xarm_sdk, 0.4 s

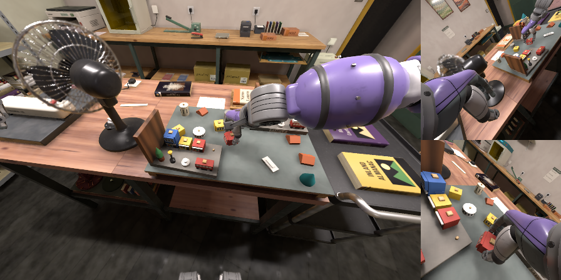R 477 -76 103, 0 -1 -100, 96 26 0, 34, tips 15 21 124, 23 71 125, 6 70 125, -10 43 56. L 330 431 283, 0 0 -100, -87 49 0, 29, tips 15 -24 124, 24 -68 125, 6 -70 125, -10 -40 66. Base. Head 0 49. Camera 141 0 465, 66 0 -75, 0 -100 0
right.set_servo_cartesian([476.9, -76.2, 102.5, 179.9, 0.4, 105.2])
right.set_gripper_position(301)
right.move_thumb(15.0, 21.5, 124.1)
right.move_index(23.3, 70.5, 125.1)
right.move_middle(6.1, 70.5, 125.2)
right.move_ring(-10.1, 42.5, 55.9)
left.set_servo_cartesian([330.5, 430.7, 282.8, -179.9, 0.1, -119.1])
left.set_gripper_position(261)
left.move_thumb(15.1, -24.5, 124.4)
left.move_index(23.6, -68.3, 125.3)
left.move_middle(6.0, -69.5, 125.5)
left.move_ring(-9.8, -40.0, 65.9)
base.move(0.0, 0.0, 0.0)
head.move(-0.1, 48.6)

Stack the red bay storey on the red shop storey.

right.set_servo_cartesian([471.1, -43.9, 116.8, 179.8, 0.2, 122.9])
right.set_gripper_position(172)
right.move_thumb(17.9, 51.9, 114.5)
right.move_index(21.8, 55.1, 121.0)
right.move_middle(5.5, 55.2, 119.9)
right.move_ring(-10.0, 42.2, 56.4)
left.set_servo_cartesian([330.6, 430.5, 282.5, -179.9, 0.1, -119.1])
left.set_gripper_position(260)
left.move_thumb(14.9, -24.2, 124.4)
left.move_index(24.0, -68.6, 125.3)
left.move_middle(5.9, -70.3, 125.5)
left.move_ring(-9.8, -40.0, 66.0)
